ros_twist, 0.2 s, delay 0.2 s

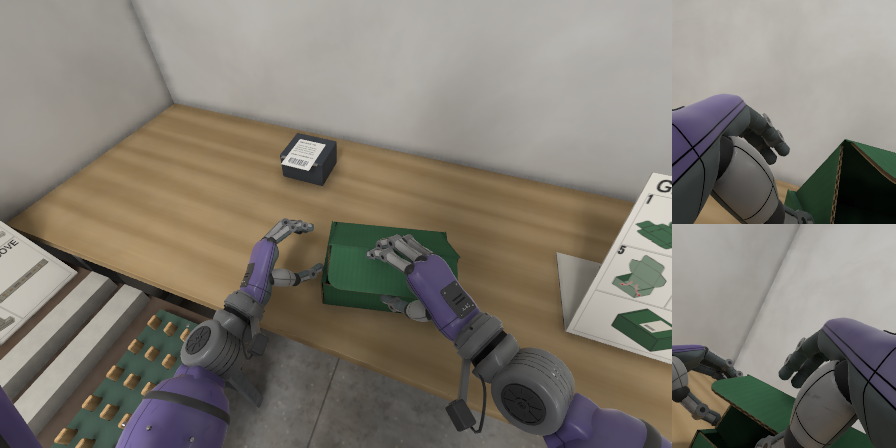R 402 10 157, 42 67 -61, 49 39 78, 60, tips 15 9 124, 21 84 126, 4 84 125, -12 85 122. L 456 143 113, 71 -62 -33, -67 -44 -60, 58, tips 17 -11 125, 21 -84 125, 4 -84 125, -13 -85 122. Base. Camera 145 18 570, 63 16 -76, 24 -97 0

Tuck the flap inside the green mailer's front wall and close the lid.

right_twist: {linear: {x: 0.030, y: 0.003, z: 0.081}, angular: {x: 0.00, y: 0.00, z: 0.00}}
right_gripper: {position: 0.060}
right_thumb: {thumb_x: 0.000, thumb_y: 0.000, thumb_z: 0.000}
right_index: {index_x: 0.000, index_y: 0.000, index_z: 0.000}
right_middle: {middle_x: 0.000, middle_y: 0.000, middle_z: 0.000}
right_ring: {ring_x: 0.000, ring_y: 0.000, ring_z: 0.000}
left_twist: {linear: {x: 0.000, y: 0.000, z: 0.000}, angular: {x: 0.00, y: 0.00, z: 0.00}}
left_gripper: {position: 0.059}
left_thumb: {thumb_x: 0.000, thumb_y: 0.000, thumb_z: 0.000}
left_index: {index_x: 0.000, index_y: 0.000, index_z: 0.000}
left_middle: {middle_x: 0.000, middle_y: 0.000, middle_z: 0.000}
left_ring: {ring_x: 0.000, ring_y: 0.000, ring_z: 0.000}
cmd_vel: {linear: {x: 0.000, y: 0.000}, angular: {z: 0.00}}
